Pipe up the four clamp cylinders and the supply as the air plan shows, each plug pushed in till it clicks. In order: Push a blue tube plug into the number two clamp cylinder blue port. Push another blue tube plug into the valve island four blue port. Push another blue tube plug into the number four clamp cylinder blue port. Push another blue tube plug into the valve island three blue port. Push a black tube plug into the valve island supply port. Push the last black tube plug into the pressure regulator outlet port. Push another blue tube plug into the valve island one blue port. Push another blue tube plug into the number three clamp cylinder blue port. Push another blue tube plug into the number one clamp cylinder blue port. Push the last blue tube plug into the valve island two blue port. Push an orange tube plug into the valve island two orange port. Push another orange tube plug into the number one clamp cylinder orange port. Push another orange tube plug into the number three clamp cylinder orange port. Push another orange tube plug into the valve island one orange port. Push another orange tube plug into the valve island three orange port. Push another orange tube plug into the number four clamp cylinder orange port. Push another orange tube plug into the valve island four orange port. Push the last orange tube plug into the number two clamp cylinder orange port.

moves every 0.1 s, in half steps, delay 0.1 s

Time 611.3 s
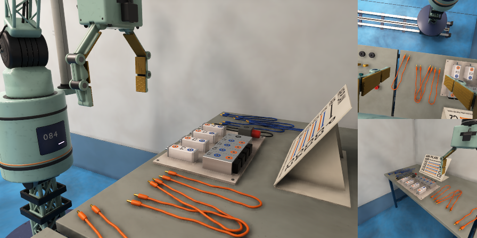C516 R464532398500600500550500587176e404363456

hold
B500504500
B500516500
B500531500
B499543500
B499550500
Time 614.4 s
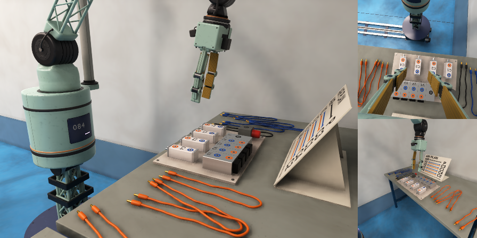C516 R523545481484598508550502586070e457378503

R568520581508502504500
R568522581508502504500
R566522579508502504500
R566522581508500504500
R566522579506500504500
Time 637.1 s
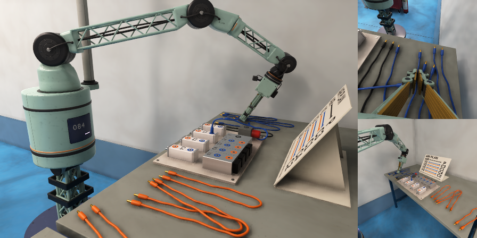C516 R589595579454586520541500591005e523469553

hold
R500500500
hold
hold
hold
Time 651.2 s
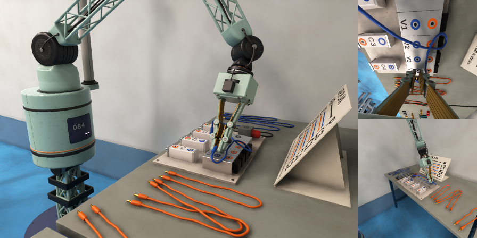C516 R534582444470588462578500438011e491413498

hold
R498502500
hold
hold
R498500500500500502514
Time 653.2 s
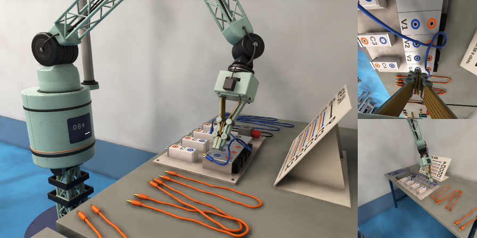C516 R534579443470588462578500438000e490412498

hold
hold
hold
R500482500
R498464500502498500500
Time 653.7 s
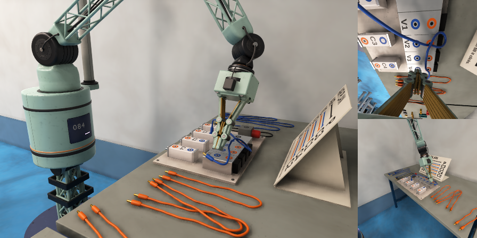C516 R534579443470588462578501438000e490411498

R496450498510492500500
R496452494518486500540
R494464490524482502540
R494482490528478501540
R496494488530478501540
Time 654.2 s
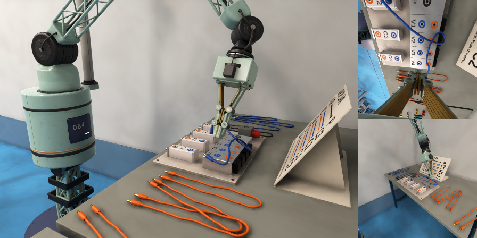C516 R533568443473591469584507446000e482403496

R494494488532478501539
R494494488532478501500
R494494488530478501500
R494494490530478501500
R496494488530478499500
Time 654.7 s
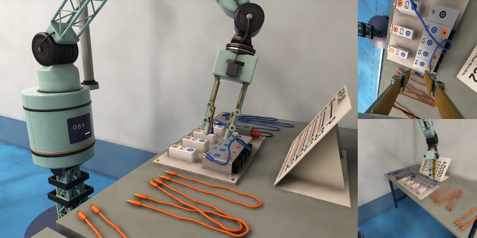C516 R531566440476596489593520470050e476401485

R496494488530478499500
R496494488530478501500
R496496488532478501500
R496496488532478501500
R496496488530478501500
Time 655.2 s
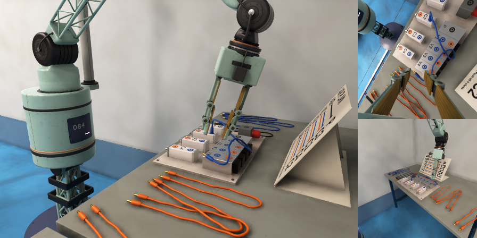C516 R530564437475596510597526497050e474406474

R496498488530478501500
R496498488530476501500
R496500488530478501500
R498498490530478503500
R496498488530478503500
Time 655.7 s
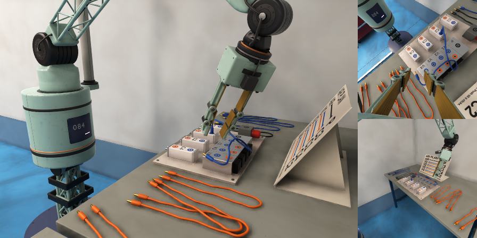C516 R529563434469591530594524525050e476416462

R496500488530478503500
R496500490530478501500
R498502490530476503500
R496500490530476503500
R498502490530478503500
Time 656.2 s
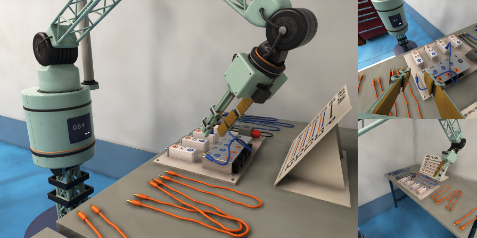C516 R528562431460580545585515550050e481432453

R496502492528478503500
R498512492526480503500
R498520496524482504500
R500532496516488504500
R500538500
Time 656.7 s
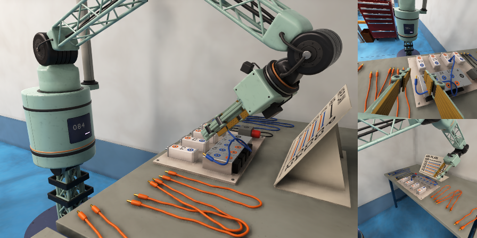C516 R528563428450568554573501568050e487452446

R498530502
R498514502
hold
hold
hold
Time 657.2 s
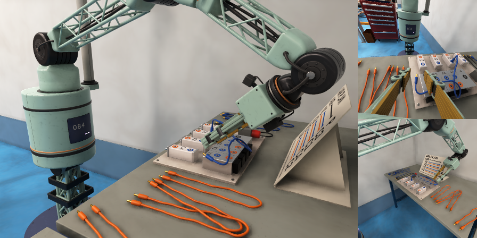C516 R528569428447565555572500569050e489459445

hold
hold
R502516500500498502472
R504532500502496502500
R502540500
R500534498
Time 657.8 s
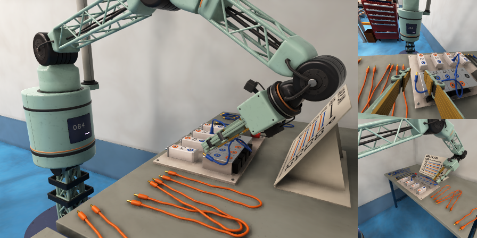C516 R528574428445564554571500571039e491465445

R500530498
R500528500
R500520500
R500514500
R500510500
